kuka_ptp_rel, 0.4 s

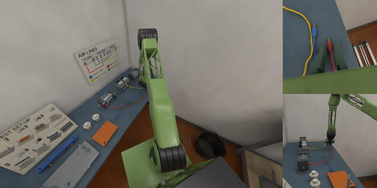R joints 14 58 118 49 -34 -6, 806 -297 19, 31 -52 -79, -86 -52 0, 24. Torso joints 805. Base. Head -23 47. Camera 14 163 877, 63 -27 -73, -39 -92 0

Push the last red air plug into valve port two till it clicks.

PTP_REL {A1 0.31, A2 1.10, A3 -0.97, A4 -0.46, A5 -0.06, A6 0.18}
